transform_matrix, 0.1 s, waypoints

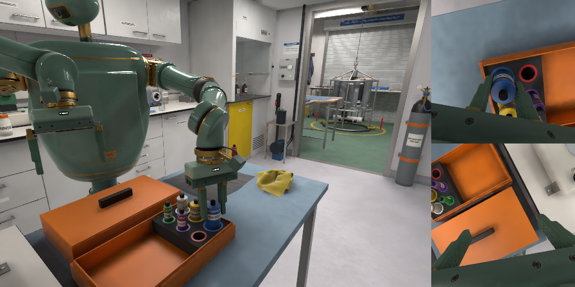R 428 -128 199, 33 0 -94, 0 -100 1, 110. L 616 118 80, 10 -2 -99, -16 -99 1, 36. Base. Camera 1013 -168 391, -77 57 -29, 59 80 0
right matrix: 0.942 0.003 0.334 0.428 0.005 -1.000 -0.004 -0.128 0.334 0.005 -0.942 0.199; gripper: 0.110
left matrix: 0.982 -0.162 0.100 0.616 -0.160 -0.987 -0.024 0.118 0.103 0.007 -0.995 0.080; gripper: 0.036
base: 0.000 0.000 0.000

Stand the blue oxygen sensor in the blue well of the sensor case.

right matrix: 0.944 0.003 0.329 0.428 0.006 -1.000 -0.007 -0.128 0.329 0.008 -0.944 0.199
left matrix: 0.982 -0.160 0.104 0.616 -0.160 -0.987 -0.012 0.118 0.105 -0.005 -0.995 0.067; gripper: 0.030
base: 0.000 0.000 0.001
